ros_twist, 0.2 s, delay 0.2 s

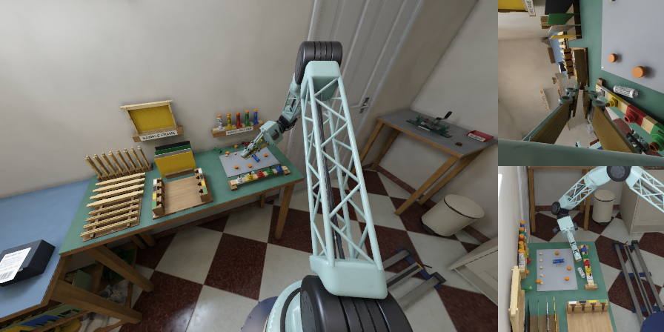R 764 -81 142, -24 90 -37, -22 -42 -88, 11. Camera 58 179 710, 70 -28 -66, -37 -93 0

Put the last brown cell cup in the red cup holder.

twist: {linear: {x: -0.063, y: -0.049, z: 0.003}, angular: {x: 0.55, y: 0.87, z: -1.07}}
gripper: {position: 0.000}
